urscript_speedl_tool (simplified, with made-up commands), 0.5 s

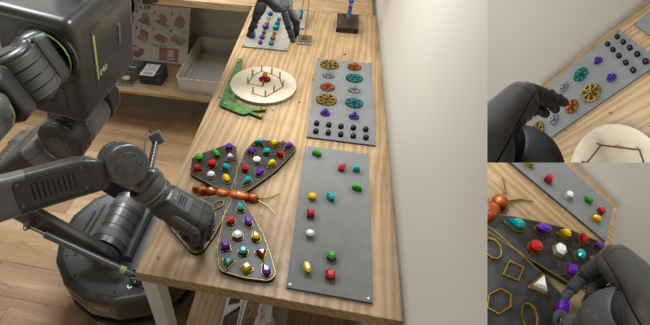R -92 654 470, 0 100 0, 98 0 -19, 4, tips 15 32 124, 16 60 126, 7 44 67, -10 41 60, -21 40 54. L 74 506 1012, 0 100 0, -98 0 20, 96, tips 15 12 123, 21 -106 124, 4 -106 125, -13 -107 122, -28 -104 102. Base. Camera 1467, 0 69 72, 100 0 0

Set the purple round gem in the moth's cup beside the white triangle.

right: speedl(in_tool([-0.001, 0.002, 0.014, 0.00, 0.00, 0.02]), a=5)
right: rq_move(255)
right: set_thumb([0.000, 0.000, 0.000])
right: set_index([0.000, 0.000, 0.000])
right: set_middle([0.000, 0.000, 0.000])
right: set_ring([0.000, 0.000, 0.000])
right: set_little([0.000, 0.000, 0.000])
left: speedl(in_tool([0.000, 0.000, 0.000, 0.00, 0.00, 0.00]), a=5)
left: rq_move(0)
left: set_thumb([0.000, 0.000, 0.000])
left: set_index([0.000, 0.000, 0.000])
left: set_middle([0.000, 0.000, 0.000])
left: set_ring([0.000, 0.000, 0.000])
left: set_little([0.000, 0.000, 0.000])
set_base([0.000, 0.000, 0.000])
